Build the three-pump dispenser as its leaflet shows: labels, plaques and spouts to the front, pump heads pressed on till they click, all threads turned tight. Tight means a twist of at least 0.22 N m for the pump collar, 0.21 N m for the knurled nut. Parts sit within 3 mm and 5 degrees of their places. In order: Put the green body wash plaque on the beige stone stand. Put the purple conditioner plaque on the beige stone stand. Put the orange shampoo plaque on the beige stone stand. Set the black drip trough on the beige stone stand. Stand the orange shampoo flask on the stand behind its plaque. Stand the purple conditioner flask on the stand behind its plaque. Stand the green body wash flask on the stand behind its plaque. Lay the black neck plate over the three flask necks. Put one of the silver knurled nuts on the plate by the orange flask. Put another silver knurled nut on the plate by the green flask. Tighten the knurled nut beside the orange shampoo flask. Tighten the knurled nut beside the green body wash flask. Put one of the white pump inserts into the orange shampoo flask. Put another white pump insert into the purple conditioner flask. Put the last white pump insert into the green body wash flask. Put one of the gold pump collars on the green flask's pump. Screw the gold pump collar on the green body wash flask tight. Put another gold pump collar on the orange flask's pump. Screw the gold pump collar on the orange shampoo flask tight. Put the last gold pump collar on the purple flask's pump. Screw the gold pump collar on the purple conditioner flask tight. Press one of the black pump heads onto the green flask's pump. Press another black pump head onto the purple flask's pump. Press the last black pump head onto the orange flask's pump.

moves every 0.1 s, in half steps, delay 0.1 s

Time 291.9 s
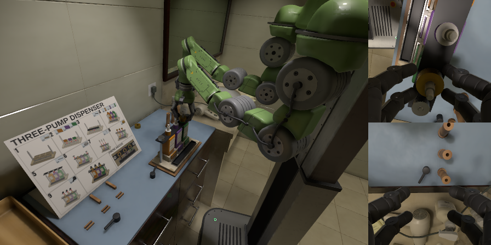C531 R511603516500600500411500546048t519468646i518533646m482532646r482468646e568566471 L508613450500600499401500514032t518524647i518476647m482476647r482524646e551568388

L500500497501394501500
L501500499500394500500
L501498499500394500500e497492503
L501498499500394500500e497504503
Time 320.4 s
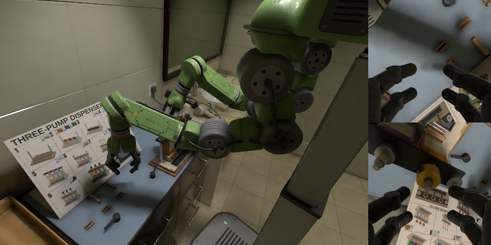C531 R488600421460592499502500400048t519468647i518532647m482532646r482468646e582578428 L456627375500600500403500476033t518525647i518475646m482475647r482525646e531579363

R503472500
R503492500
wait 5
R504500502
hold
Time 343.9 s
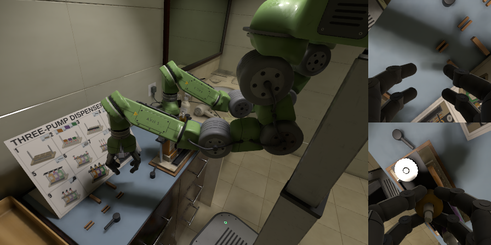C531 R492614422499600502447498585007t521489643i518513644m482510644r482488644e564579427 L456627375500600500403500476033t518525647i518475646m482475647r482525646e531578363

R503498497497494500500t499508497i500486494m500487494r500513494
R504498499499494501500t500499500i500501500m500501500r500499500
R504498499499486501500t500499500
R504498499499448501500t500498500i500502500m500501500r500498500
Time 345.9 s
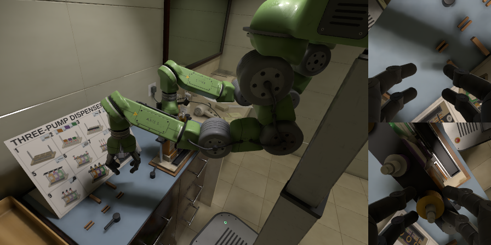C531 R492614422501600500552499415032t518476646i518524647m482524647r482476646e567564428 L456627375500600500403500476033t518525647i518475646m482475647r482525646e531578363

R503498500499386501500
R503498500500388500500e497492500
R503498500501388501500e499502499
R503500500500388500500e499504499
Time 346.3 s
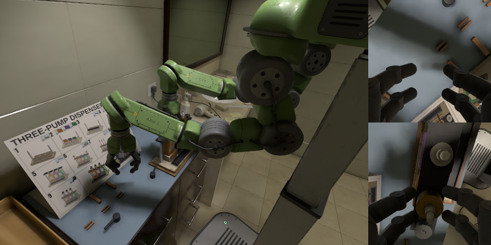C531 R492613422501600500596499473032t518476646i518524647m482524647r482476646e568561428 L456627375500600500403500476033t518525647i518475646m482475647r482525646e531579363

R503498500500396500500e497500500
R503498500500434500500
R504498499500476500500
hold
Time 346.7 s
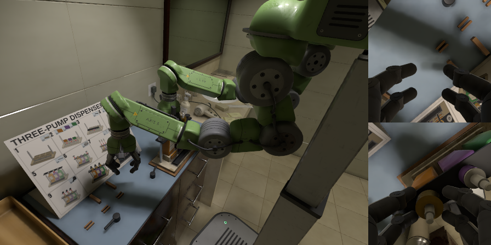C531 R492614422501600501588499548032t518476646i518524647m482524647r482476646e568561427 L456627375500600500403500476033t518525647i518475646m482475647r482525646e531579363

hold
Rt500502500i500497500m500497500r500502500
R503498500500504500500t500504500i500495500m500495500r500504500
R503498500500506500500m500495500r500504500
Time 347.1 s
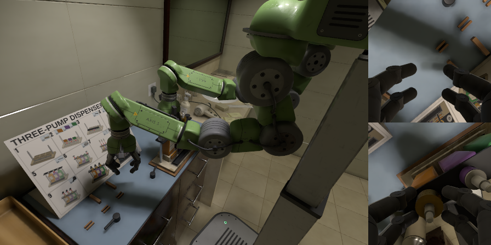C531 R492613422501600501586499551030t518477646i518523647m482523647r482477646e568561427 L456627375500600500403500476033t518525647i518475646m482475647r482525646e531579363

R504500502501512501500t500504500i500495500m500495500r500504500
R504500502501544501500t500504500i500495500m500495500r500504500
R503500500499580501500t500504500r500504500
R503498500499598501500t500506498i500489496m500489496r500510497
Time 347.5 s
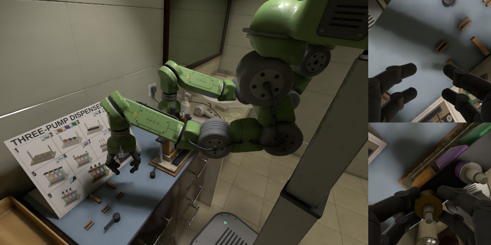C531 R492614422500600501596499529019t518482646i518517647m482517647r482482646e568562427 L456627375500600500403500476033t518525647i518475646m482475647r482525646e531579363

R503498500500602500500t500522490i500468483m500467482r500532484
R503498500500602500500t500533480i500456469m500454467r500544469
R501496501500600500500t500527485i500463475m500462474r500538475
R501496501500600500500t499518490i500469482m500468481r500532481
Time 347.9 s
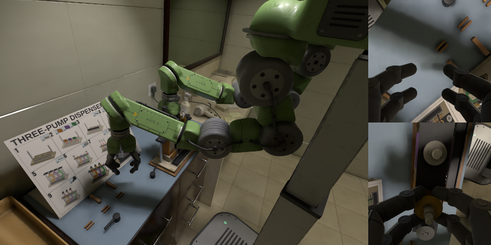C531 R492614422500600500590500455005t520490643i518511645m482511645r482486645e567567428 L456627375500600500403500476033t518525647i518475646m482475647r482525646e531579363

R501496501500602500500t498511495i500476488m500475487r500526487
R503496503500602500500t498507497i500482492m500481491r500520491
R503496503501600499500t498504498i500486494m500485493r500515493
R503496503501600499500t498502499i500491496m500489495r500511495
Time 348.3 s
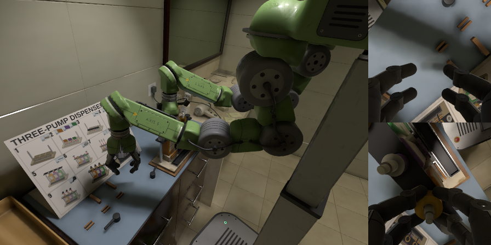C531 R492614421500600499535499406005t521490644i518511645m482512645r482486645e566572428 L456627375500600500403500476033t518525647i518475646m482475647r482525646e531579363

R503496503501602501500t498499500i500494497m500493497r500507497e497506500
R503496503501602501500t498499500i500495498m500494498r500506498
R503498503500594500500t498500500m500492497r500507498e496500498
R504498502500558500500t499503499i500490496m500488495r500511496
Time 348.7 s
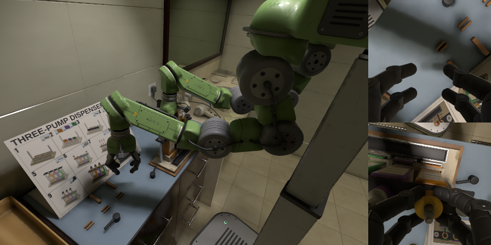C531 R492614421500600500461500408008t520488644i518512645m482513646r482485646e566574427 L456627375500600500403500476033t518525647i518475646m482475647r482525646e531578363

R506496503500522500500t499505498i500488495m500486494r500514495
Rr500513495
Rt499503499i500490496m500487495r500511496
R504496502500504500500t499504498i500488495m500485494r500513494
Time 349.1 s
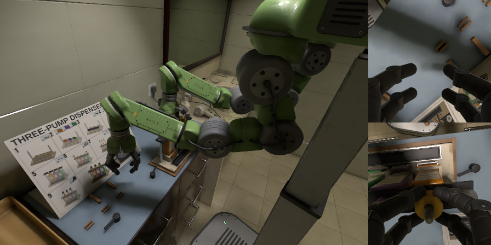C531 R492614422500600499445499417007t520489644i518512645m482513646r482486646e566574428 L456627375500600500403500476033t518525647i518475646m482475647r482525646e531578363

R504496502500536500500t499512494i500478488m500475487r500523488e497496500 Le497502500
R504496502500566500500t498516491i500472483m500469482r500529483
R504496502500550500500r500530483
R504496502500520500500i500472484
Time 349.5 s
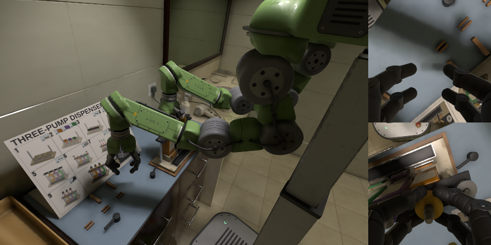C531 R492614422500600500423499437006t520490644i518512645m482512645r482486645e566575428 L456627375500600500403500476033t518525647i518475646m482475647r482525646e531578363

Rt498516491i500470482m500468481r500531482
Rt498517491i500469481m500467480r500532481
R504496502500506500500t498518490m500467479r500533480
R504496502500538500500
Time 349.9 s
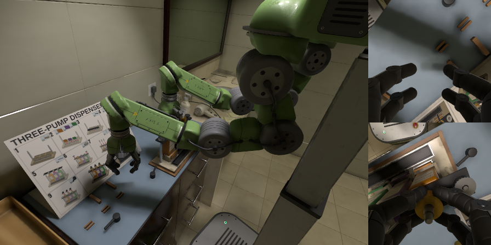C531 R492614422499600500420499440005t520490643i518512645m482512645r482486645e565575427 L456627375500600500403500476033t518525647i518475646m482475647r482525646e531578363

R504496502500568500500m500467480
R504496502500552500500
R504496502500522500500t498517491r500532481
hold
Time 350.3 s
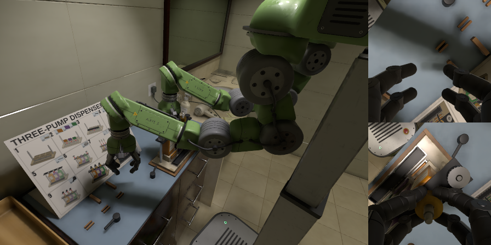C531 R491614422499600500405499468005t520490643i518511645m482512645r482486645e565577427 L456627375500600500403500476033t518525647i518475646m482475647r482525646e531578363

hold
Rt499513494i500477488m500475487r500525488 Lt500503500i500497500m500497500r500502500
Rt500504498i500492497m500491497r500509497 Lt500508500i500493500m500493500r500507500
Rt500499500i500501500m500501500r500499500 Lt500507500i500493500m500493500
Rm500501500
Rt499499500i500502500m500501500r500498500
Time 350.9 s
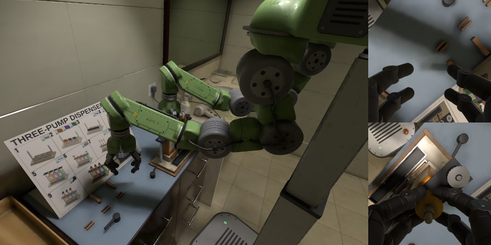C531 R491614422499600500405499468007t521489644i518512645m482514646r482486646e565577427 L456627375500600500403500476045t518531647i518470647m482470647r482530647e531578363

Rt499498500i500502500m500501500r500497500
Rt499493500i500507500m500506499r500493500
Rt499487502i500513501m500511500r500488501
Rt499486502i500514501m500513500r500489501
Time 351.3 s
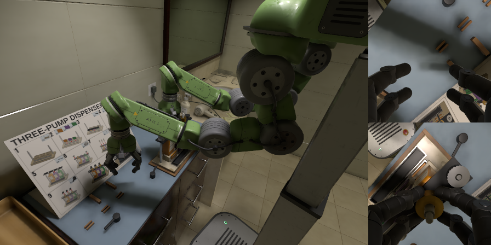C531 R492614422499600500405499470012t520486644i518514645m482516646r482483646e565577427 L456627375500600500403500476048t518532647i518468646m482468647r482532647e531578363

Rt499493502i500509501m500507501r500494501
Ri500503500m500502500r500499500
R504498499i500499500m500499500
hold
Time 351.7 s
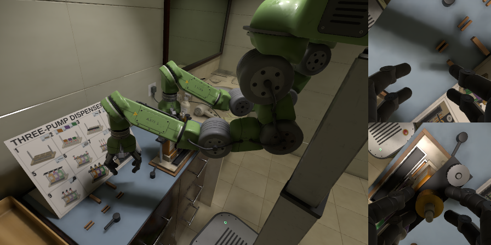C531 R492614422499600500404499471038t519474647i518527646m482527646r482473647e565577427 L456627375500600500403500476048t518532647i518468646m482468647r482532647e531578363

hold
R503494500 L504498504
R503466500 L508494530500492503500e503510506
R504436504500502500500e494478500 L514490560500482506500e505516512
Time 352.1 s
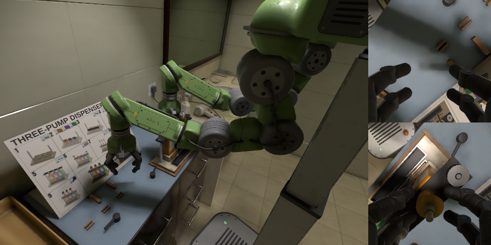C531 R492613422500600500404500470036t519474647i518526646m482527646r482473647e565577427 L456627376500600500403500475048t518532647i518468646m482468647r482532647e531578363

R504424526500510500500 L517488584501476507500
R507428553499518499500 L519488599502472509500
R510452583499524499500 L522486604504470510500e502506523
R512482603500528500500 L523486606504470510500e499512525
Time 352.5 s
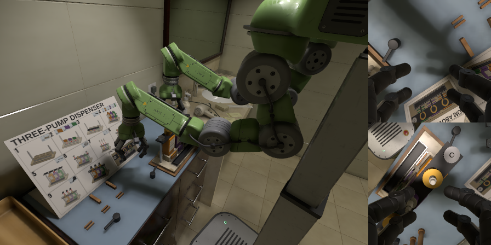C531 R492598430499600500402499479036t519474647i518526646m482527646r482474647e564565430 L459625395494600500410494457048t518532647i518468646m482468647r482532647e533580367

R513498610500528500500 L521484603505470509500e493502528
R518502608500528500500 L519484604505470509500
R530504605501528501500 L521486603505470509500
R542504600501528501500 L522486602507472510500
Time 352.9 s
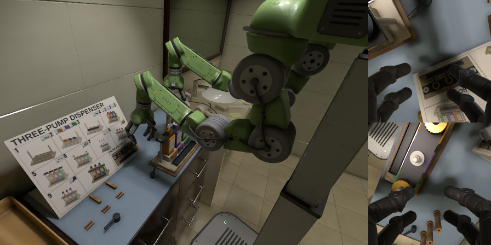C531 R495598453500600499400500501036t519474647i518526646m482527646r482474647e566563440 L462622418487599500422489438048t518532647i518468646m482468647r482532647e532580373

R553502597501528499500 L521486603508472509500
R561500593501528499500 L516488604508470509500
R565500589501528499500 L508494604508470509500
R570500585500528500500 L499502603508472509500
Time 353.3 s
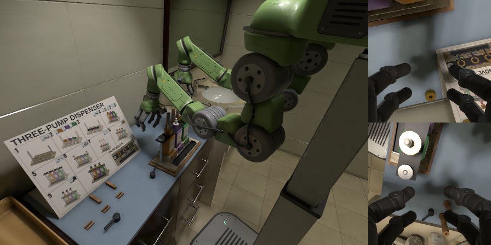C531 R505598472499600500402499519036t519474647i518526646m482527646r482474647e573564448 L465620437481598501436488424048t518532647i518468646m482468647r482532647e529577383

R573500583500528500500 L480514597509472510500
R575498583501528499500 L461528585509472510500
R576498580501528499500 L439540561511472509500
R574498579501528499500 L420546537512472510500
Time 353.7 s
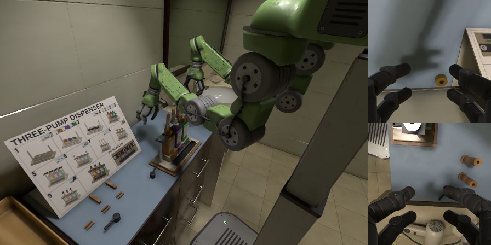C531 R522598493499600500409499542036t519474647i518526646m482527646r482474647e582564454 L459624461473596500458489410048t518532647i518468646m482468647r482532647e523574397

R574498579501528499500e534474523 L407542517512472510500e475504517
R576500577500528497500 L402534502512472510500
R577500576500528500500 L399522487512472510500
R578500577500528500500 L402516476512474510500
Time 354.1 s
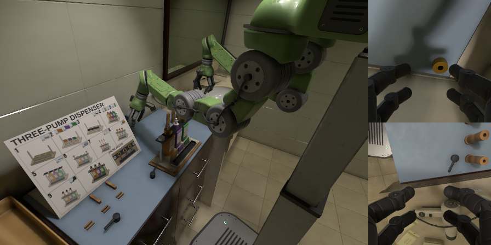C531 R536598509499600500419499558036t519474647i518526646m482527646r482474647e590561459 L442632465468595501476493403048t518532647i518468646m482468647r482532647e513572405

R581500575501528499500 L426528475511478509500
R586502568501528499500 L456542481508484509500
R592504560501528499500 L481532488505490506500
R597504550501528499500 L495510491
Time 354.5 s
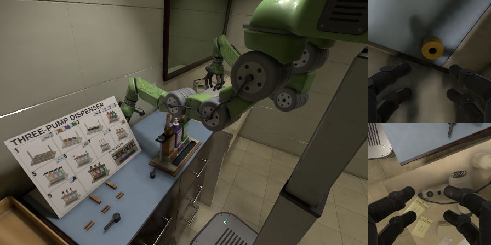C531 R556599527499600500435499576036t519474647i518526646m482527646r482474647e596562465 L426640461461592502493499400048t518532647i518468646m482469647r482532647e505572406

R601508540501528499500e535502512 Le496502501
R602510532500528500500
R604510525500528500500 Lm500499500
R604512519500526497500 Lm500498500
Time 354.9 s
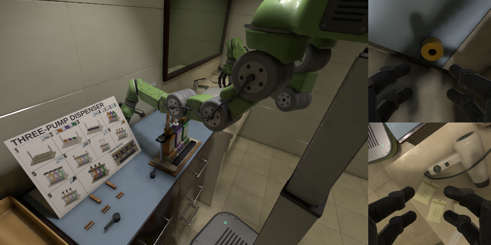C531 R578601536498600500453499588036t519474647i518526646m482527646r482474647e604563468 L426640461461592503494500400048t518532647i518468646m482469647r482532647e505573405

R593512513500524497500
R576508509501520499500
R544504503
hold
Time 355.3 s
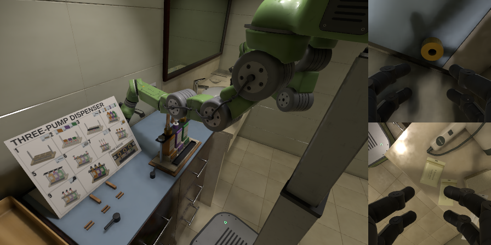C531 R597603539498600500468499595036t519474647i518526646m482527646r482474647e611565468 L426640461460592503494500400048t518532647i518468646m482469646r482532647e505573405

hold
hold
R500498497500502500500
R500498497 Lm500498500
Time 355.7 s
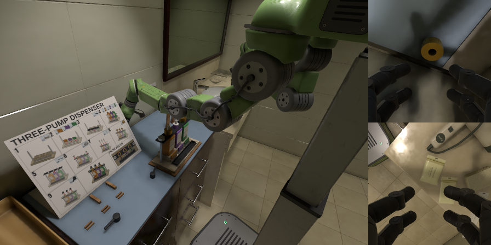C531 R597603539499600500468499595036t519474647i518526646m482527646r482474647e612566468 L426640461460592503494500400048t518532647i518468646m482469646r482532647e505573405

L495514494m500497501
L493538490499500499500
L492554488
L495552491499498499500
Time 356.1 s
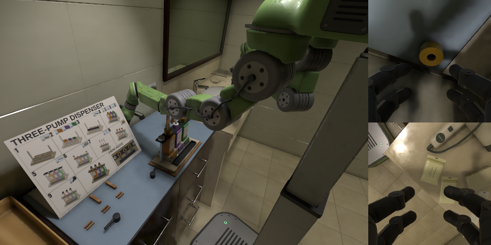C531 R597603539499600500468499595036t519474647i518526646m482527646r482474647e612566468 L426645460461592503493500400048t518532647i518468646m482468647r482532647e504573405

L496536496
hold
Lm500496500
hold
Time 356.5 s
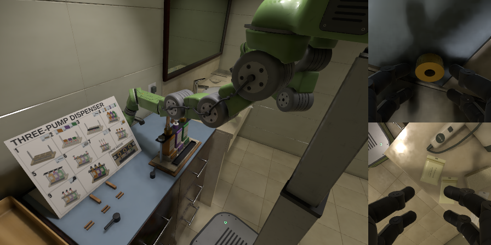C531 R597603539499600500468499595036t519474647i518526646m482527646r482474647e612566468 L425652460461592502494500400048t518532647i518468646m482469647r482532647e503574406

Lm500495500
Lt500494500i500505500m500504500r500495500
Lt500489500i500511500m500509500r500489500
Lt500497499i500504499m500504499r500496499
Lt500492498i500513497m500513497r500487497
Lt500486495i500521493m500521493r500480493
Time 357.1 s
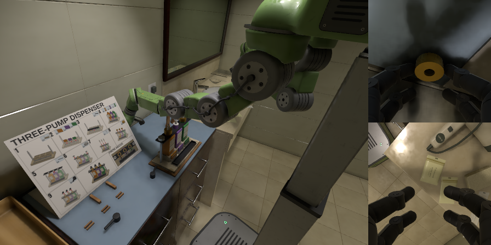C531 R597603540499600500468500595036t519474647i518526646m482527646r482474647e612566468 L425652461461592502494500400034t518525647i518475646m482475646r482525646e503574407

Lt500482494i500525491m500524491r500476491
L503484494t500488496i500515495m500510497r500491497
L504456496t500493498i500508498m500494503r500506503
L518432502501502499500
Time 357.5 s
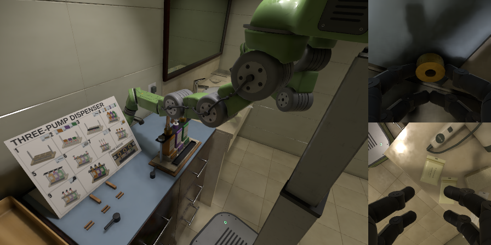C531 R597603540499600500468500595036t519474647i518526646m482527646r482474647e612566467 L425651460461592502494499400030t518523646i518478645m482494640r482507640e503574406

L539422510500504500500t500492498i500510497m500495502r500505502
L557424515500504500500t500491497i500513496m500502499r500499499
L571430519499504499500t500489497i500516495m500505498r500495498
L579436515499504499500t500487496i500518494m500507497r500493497
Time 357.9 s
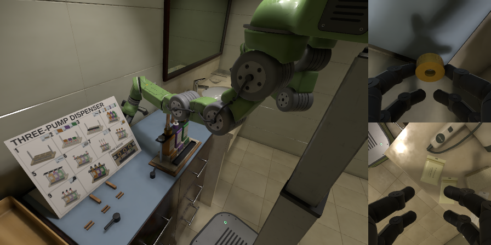C531 R597603539499600500468500595036t519474647i518526646m482527646r482474647e612565467 L432635463461592503492500400030t518524646i518477646m482488643r482513643e510574404

L583440505499504499500t500485495i500521493m500508497r500492497
L584444491499504499500t500484494i500523492m500508497r500492497
L583444478500504500500m500506498r500494498
L576450471500504500500i500522492m500504498r500496498
